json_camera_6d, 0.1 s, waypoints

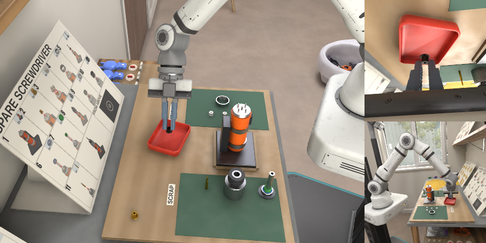R -35 9 942, -5 99 16, 100 5 -4, 10. Camera 734, 1 -72 -70
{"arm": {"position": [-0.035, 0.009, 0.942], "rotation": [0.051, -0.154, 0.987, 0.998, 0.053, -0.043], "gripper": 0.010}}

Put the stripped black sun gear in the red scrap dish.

{"arm": {"position": [-0.035, 0.021, 0.953], "rotation": [0.050, -0.154, 0.987, 0.998, 0.053, -0.042], "gripper": 0.000}}
